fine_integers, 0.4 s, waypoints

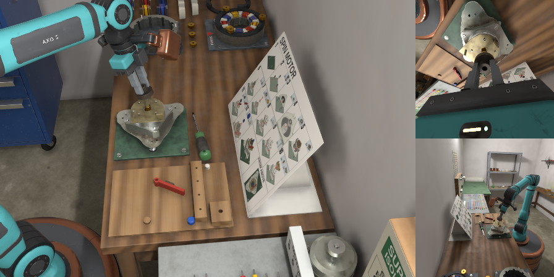R 511 125 971, 16 -20 -97, 77 64 0, 24. Camera 233 -841 1801, 30 62 -73, 89 -46 -1
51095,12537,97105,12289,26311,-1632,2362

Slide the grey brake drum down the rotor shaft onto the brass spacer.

51492,12017,97174,12704,27144,-911,1421
